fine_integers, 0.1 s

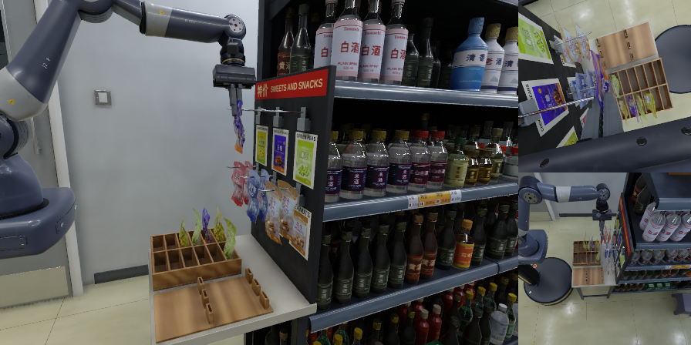R 602 -12 1196, 1 -28 -96, -100 -1 0, 2. Camera 370 -758 1203, 37 90 -22, 93 -37 3
60215,-1228,119589,20763,-20621,3034,193

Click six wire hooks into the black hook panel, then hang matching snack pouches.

60023,-1258,119711,20747,-20618,3002,0
